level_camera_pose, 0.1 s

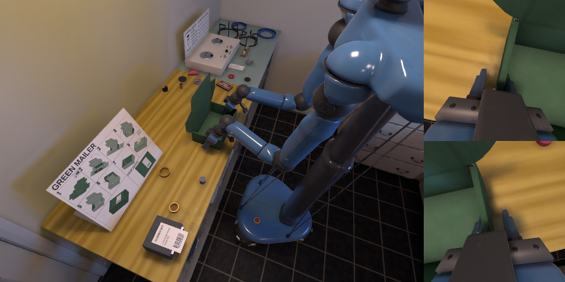R 105 961 999, -37 89 27, 43 -9 90, 36. L -4 978 743, -44 89 8, 35 9 93, 36. Base. Camera 1003, 2 79 62, 100 -3 0
R526740500463589527543491590036 L499744436456589508535509593036 B500500500

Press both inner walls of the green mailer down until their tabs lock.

R526740501463589528544490589034 L498746435454589506534511594034
